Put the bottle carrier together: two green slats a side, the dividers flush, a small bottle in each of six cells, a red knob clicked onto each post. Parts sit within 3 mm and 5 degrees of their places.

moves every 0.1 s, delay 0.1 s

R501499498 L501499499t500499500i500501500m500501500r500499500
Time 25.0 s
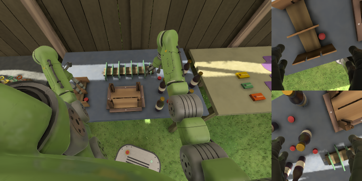C559 R536646363500600500406500534126t518426647i518574647m482574647r482426647e542599288 L399654349500600500594500466126t518574647i518426647m482426647r482574647e438608285

R503499497t500506500i500494500m500494500r500506500 L504498499t500494500i500506500m500506500r500494500
R506499496t500512500i500489500m500489500r500511500 L510497500t500488500i500512500m500512500r500488500
R513499493500501500500t500511500i500489500m500489500r500511500 L520495502500501500500t500489500i500512500m500512500r500488500
R519498490500502500500t500509499i500489499m500489499r500511499 L531493503t500491500i500511500m500511500r500489500e511504498
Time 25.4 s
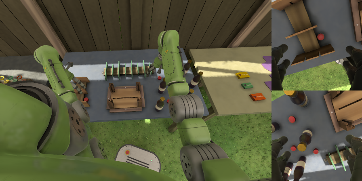C559 R538646362500600500406500534111t518437647i518564647m482564647r482436647e544600287 L403654350500600500594500466110t518563647i518437647m482437647r482563647e440607284

R520498490500502500500t500506500i500489500m500489500r500511500e506502496 L539491504500502500500t500494500i500511500m500511500r500489500e513507498
R515498492t500505500i500489500m500489500r500511500e506500494 L541491505t500495500i500511500m500511500r500489500e513504498
R509498495500501500500t500505500i500488500m500488500r500512500 L534492504t500495500i500511500m500511500r500489500e510500498
Rt500507500i500489500m500489500r500511500 L524495503500501499500t500493500i500511500m500511500r500489500e506501499
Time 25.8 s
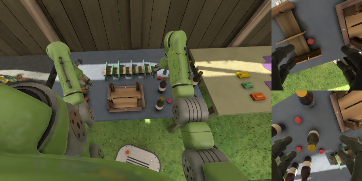C559 R544645359500600500407500536091t518444647i518551647m482551647r482449647e546600284 L418650352499600500593501464091t518556647i518449647m482449647r482551647e445609283

Rt500508500i500489500m500489500r500511500 L512498501t500492500i500511500m500511500r500489500e503502501
Rt500508500i500488500m500488500r500512500 L505498500t500492500i500511500m500511500r500489500
Rt500509500i500488500m500488500r500512500 Lt500491500i500512500m500512500r500488500
Rt500509500i500488500m500488500r500512500 Lt500491500i500512500m500512500r500488500
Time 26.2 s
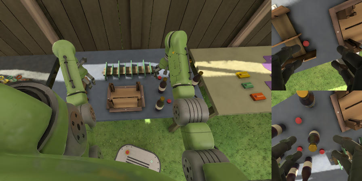C559 R544644359500600500407500536068t518454647i518537647m482537647r482463647e546600284 L421649352500600500593500463068t518546647i518462647m482462647r482538647e446609283

Rt500509500i500488500m500488500r500512500 Lt500491500i500512500m500512500r500488500
Rt500510500i500488500m500488500r500512500 Lt500490500i500513500m500513500r500487500
R501499498t500512500i500487500m500487500r500513500 Lt500488500i500513500m500513500r500487500
R502499497t500512500i500494500m500494500r500506500 L501498498t500488500i500506500m500506500r500494500
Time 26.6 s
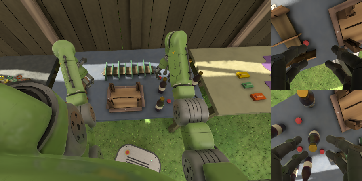C559 R544644359500600500407500536042t518466647i518523647m482523647r482477647e546600284 L421649353500600500593500463041t518534647i518477647m482477647r482523647e446608283

Rt500512500i500494500m500494500r500506500 Lt500487500i500506500m500506500r500494500
Rt500513500 Lt500487500
Rt500504498i500491497m500491497r500509497 Lt500491497i500516495m500516495r500484495
Rt500514494i500476490m500476490r500524490 Lt500498500i500502500m500502500r500498500
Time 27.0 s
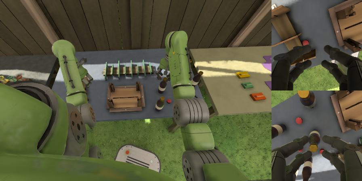C559 R544644359500600500407500536023t518480647i518518647m482518647r482482647e546600284 L421649352500600500593500464022t518520647i518482647m482482647r482518647e446608283

Rt500501500i500499500m500499500r500501500 Lt500495499i500505498m500505498r500495498 B501500501
Rt500509498i500492497m500492497r500508497 Lt500499501i500494502m500494502r500506502 B505498508
Rt500495503i500513505m500510504r500490504 B512496521
Rt500498502 B521493536
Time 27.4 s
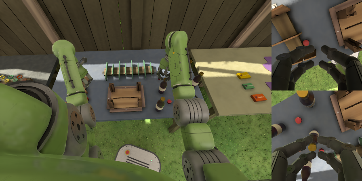C559 R545644359500600500407500536005t518487644i518508643m482508644r482492644e547600285 L422649353500600500593500463015t518516646i518485646m482485646r482515646e447608284

Rm500509503r500491503 B529491549
Ri500504501 B536489559
B541489568
B545488574
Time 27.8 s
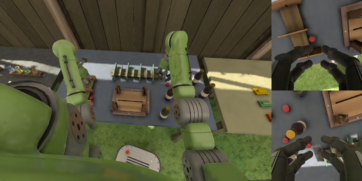C559 R544644359500600500407500536018t518483647i518517647m482517646r482483646e546600285 L421649353500600500593500463017t518516646i518484647m482484647r482516647e446608283

B546488578
B546487578
B545488576
B541488570
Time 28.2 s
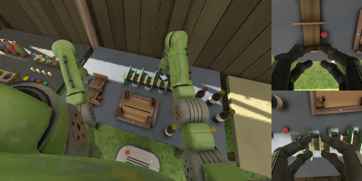C559 R544644359500600500407500536018t518483647i518517647m482517646r482483646e546600284 L421649352500600500593500464017t518516646i518483647m482483647r482517647e446608282

B536490562
B530491551
B523493539
B515495525
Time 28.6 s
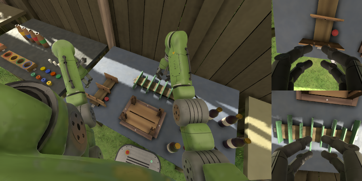C559 R544645358500600499407500536018t518483647i518517647m482517646r482483646e546600282 L421649352500600500593500464017t518516646i518483647m482483647r482517647e445608281

B506498511
hold
hold
hold
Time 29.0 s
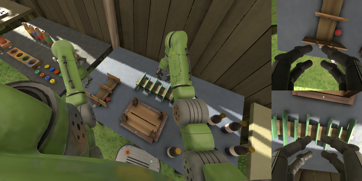C559 R544644358500600500407500536018t518483647i518517647m482517646r482483646e546600283 L421648352500600500593500464017t518516646i518483647m482483647r482517647e446608282

hold
hold
hold
hold
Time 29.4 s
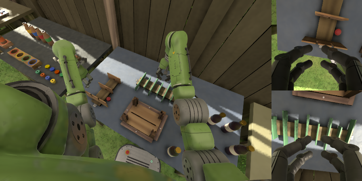C559 R544645359500600499407500536018t518483647i518517647m482517646r482483646e546600284 L421649352500600500593500463017t518516646i518483647m482483647r482517647e446608282

hold
hold
hold
R507504496 L511502501
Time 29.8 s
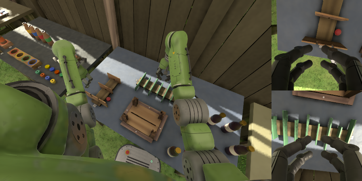C559 R544644359500600500407500536018t518483647i518517647m482517646r482483646e546600284 L421649352500600500593500463017t518516646i518483647m482483647r482517647e446608283

R514510493500501500500e503503498 L523505503500501500500e506508500
R526518487500503500500e504503496 L534507504e509510499
R536524483500504500500 L540508504500502500500e511508499
R541528479501504500500e510512489 L546510505500502500500e512506499
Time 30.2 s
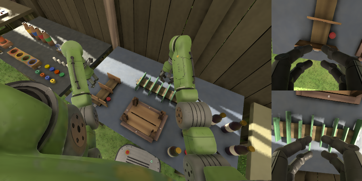C559 R553651354500600499408501539018t518483647i518517647m482517646r482483646e550603279 L433651354500600500593500462017t518516646i518483647m482483647r482517647e450611282

R543531478501504500500 L551512506500502500500
R542530478501504500500 L553512507500502500500
R542532478500504500500 L553513507501502499500
R542530480500504500500 L554512507501502499500
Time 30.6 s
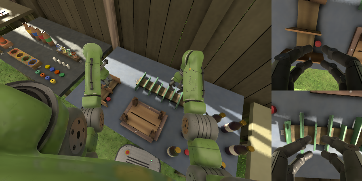C559 R570664346500600500410500544018t518483647i518517647m482517646r482483646e556611271 L454657357500600500591500459017t518516646i518483647m482483647r482517647e455613282

R542530480500505500500 L553512507500502499500
R541529480500504499500 L553512507500502500500
R538528480500504499500 L553512507501502500500
R529521485 L553512507501502499500
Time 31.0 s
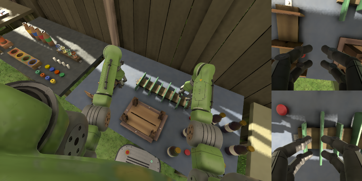C559 R587676338500600500413500550018t518483647i518517647m482517646r482483646e561617265 L477662360499600500590501457017t518516646i518483647m482483647r482517647e461614286

R519513490500502500500 L552512507500502499500
R509506495 L552512507500502499500
Re501513499 L552512508501502499500e522503518
Re499512500 L552512508501502499500
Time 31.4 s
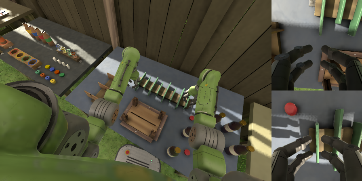C559 R592680335500600500414500551018t518483647i518517647m482517646r482483647e563619264 L498668363499600499589500454017t518516646i518483647m482483647r482517647e469614292

L553512508501502499500
L553512507501502499500
L553512507501502499500
L552512507501502499500
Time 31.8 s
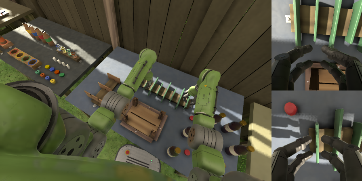C559 R592680335500600500414500551018t518483647i518517647m482517646r482483647e563621263 L520673365499600499588501452017t518516646i518483647m482483647r482517647e480612300

L551512508501502499500
L547510507501502499500
L541509506501502499500
L534508505501502499500
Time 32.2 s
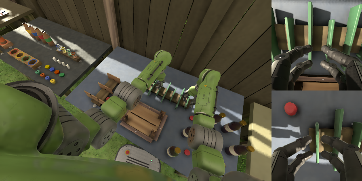C559 R592680335500600500414500551018t518483647i518517647m482517646r482483647e562621263 L540678368499600500586501449017t518516646i518483647m482483647r482517647e493606307

Re501498502 L526506504e521490514
Re501497502 L515502502e512496509
R499499498 Le504500504
hold
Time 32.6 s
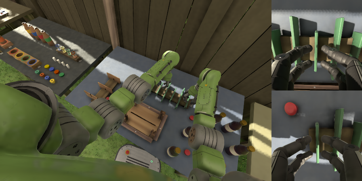C559 R591679335500600500414500551018t518483647i518517647m482517646r482483647e562619263 L548679369499600500586501448017t518516646i518483647m482483647r482517647e499602310

hold
hold
hold
R499499500 L498499500
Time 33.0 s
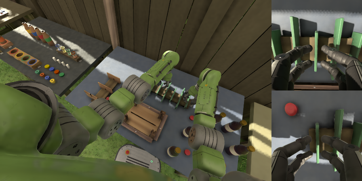C559 R592679335500600500414500551018t518483647i518517647m482517646r482483647e563619263 L548679369500600500586500448017t518516646i518483647m482483647r482517647e499603310

R498499501 L497499500
hold
hold
L498499499
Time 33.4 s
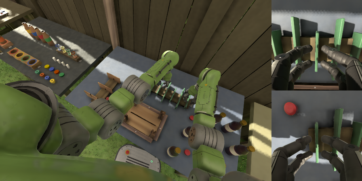C559 R591679335500600500414500551018t518483647i518517647m482517646r482483647e563619263 L547679369500600500586500448017t518516646i518483647m482483647r482517647e498603310

hold
L498502498
L497508496
L496515493
L496520492
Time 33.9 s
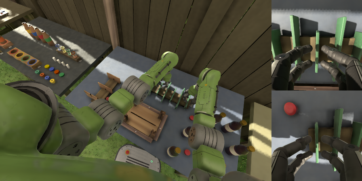C559 R591679335500600500414500551018t518483647i518517647m482517646r482483647e562619263 L547682368500600500586500448017t518516646i518483647m482483647r482517647e498605310

L496520493500501500500t500495500i500505500m500505500r500495500
L497515496
L498509498i500505500m500505500r500495500
L499504499t500495500i500505500m500505500r500495500
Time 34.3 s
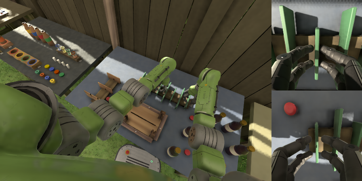C559 R591679335500600500414500551018t518483647i518517647m482517646r482483647e562619263 L546689367500600500585500448008t518512646i518488647m482488647r482512647e497607309

Li500505500m500505500r500495500
Lt500498500i500503500m500506500r500494500
Lt500493497i500512495m500511495r500489495
L498496499t500485492i500524487m500523487r500477487
L498489499t500477486i500533478m500533478r500467478
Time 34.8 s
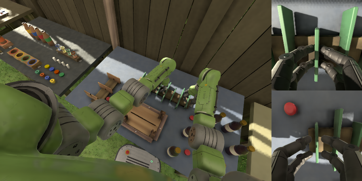C559 R591679335500600500414500551018t518483647i518517647m482517646r482483646e563619264 L546690367500600500585500448004t518510647i518490647m482490647r482510647e497607309

Re500506501 L497479496t500478487i500532479e499497500
L493471490i500532480m500531480r500469480e491503489
Re501501502 L485469479t500479488e483511480
L476474467
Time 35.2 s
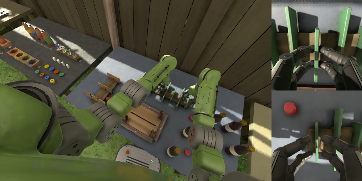C559 R591680335500600499414500551018t518483647i518517647m482517646r482483647e562621263 L544681364500600501585500448002t518508646i518491646m482491646r482509646e493610303

L468480458
L464483456
L462483458
L460483460
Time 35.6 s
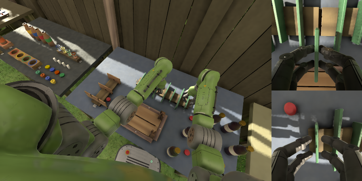C559 R591681335500600500414500551018t518483647i518517647m482517646r482483647e563622264 L531674349501600501585500448002t518508646i518491646m482491646r482509646e479617287

L458483463
L456483465
L454484468e470501467
Re500502501 L452483470e472499468
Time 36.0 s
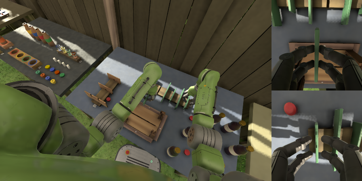C559 R591681335500600499414500551018t518483647i518517647m482517646r482483647e563622264 L514667335501600501585500448002t518508646i518491646m482491646r482509646e465618272

L451484473499499501500e474501469
L452485476e478500470
L459491481e483502475
L473501488
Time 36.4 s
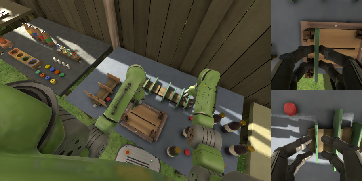C559 R592680336500600499414500551018t518483647i518517647m482517646r482483647e563622264 L495659325501600501586500448002t518508646i518491646m482491646r482509646e455617259

L486509493
L494507497
hold
hold
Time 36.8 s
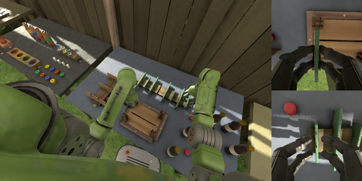C559 R592680336500600499414500551018t518483647i518517647m482517646r482483646e563622264 L489661323500600501586500448002t518508646i518491646m482491646r482509646e454618257

hold
hold
hold
L501500499
hold
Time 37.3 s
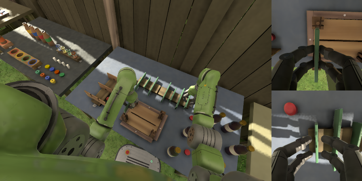C559 R592680336500600500414500551018t518483647i518517647m482517646r482483647e563622264 L489661323500600500586500448002t518508646i518491646m482491646r482509646e454618257

hold
hold
R501505501 L500506498503500498500
R502512504501501500500 L499511497506501497500
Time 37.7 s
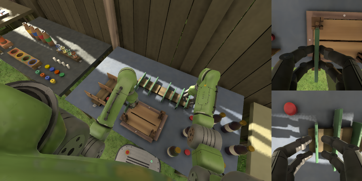C559 R592681336500600499414500551018t518483647i518517647m482517646r482483647e563622265 L490662323501600502586500448002t518508646i518491646m482491646r482509646e453619256

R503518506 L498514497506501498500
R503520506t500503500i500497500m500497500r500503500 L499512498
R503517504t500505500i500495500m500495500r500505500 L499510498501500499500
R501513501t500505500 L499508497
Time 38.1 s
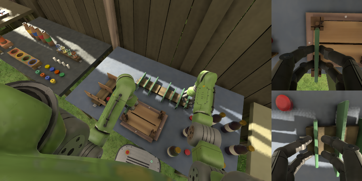C559 R593688338500600500415500552014t518485647i518515647m482515647r482485647e564624267 L490667322503600507585501448002t518508646i518491646m482491646r482509646e451624253

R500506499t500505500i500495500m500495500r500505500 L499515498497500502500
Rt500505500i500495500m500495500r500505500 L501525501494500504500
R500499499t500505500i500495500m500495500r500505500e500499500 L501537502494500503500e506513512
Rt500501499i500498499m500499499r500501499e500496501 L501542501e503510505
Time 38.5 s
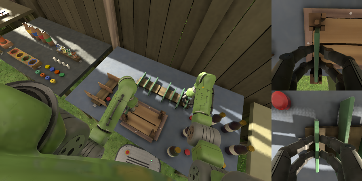C559 R593690339500600500415500552005t518490647i518511647m482511647r482489647e564624267 L490677323499600501585501448000t518507645i518494645m482491646r482509646e453626256

Rt500509495i500486493m500486493r500513493 L500535500500500500500
Rt500518490i500474486m500475486r500525486 L499523499t500482490i500527483m500526484r500474484
Rt500524487i500468480m500468480r500532480e500499501 L499512498t500489494i500517490m500518490r500482490e499512499
Rm500469481r500531481 L500503498t500502500i500500499m500501499r500499499
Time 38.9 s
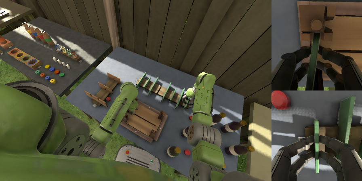C559 R593690338500600500415500552002t518491646i518509646m482509646r482491646e564623267 L490688322499600500585501448000t518505644i518496644m482495644r482505644e452629255

Rt500522488 Lt500510502i500488502m500489502r500511502
Rr500530482 Lt500511502i500487502m500489502r500512502
hold
Lm500495501
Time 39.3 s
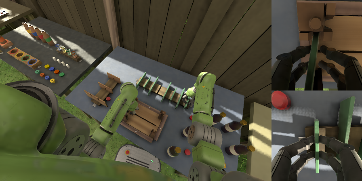C559 R593689338500600500415500552002t518492646i518509646m482509646r482491645e564622267 L490688322499600501585501448015t518516646i518485646m482485646r482515646e452630255

R499498499 L499498500t500501500
R499492499 L499491499
R498483499 L500481499
R493473495 L501467501
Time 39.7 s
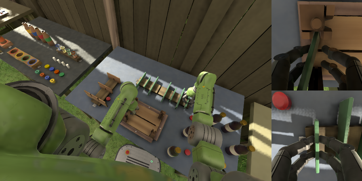C559 R593686338500600500415500552002t518492646i518509646m482509646r482491645e564622266 L490684322499600501585501448018t518517647i518483646m482483647r482517646e452629255

R485468488 L503455504
R472472479 L509451511
R461478471 L517455520
R456483467 L525471532
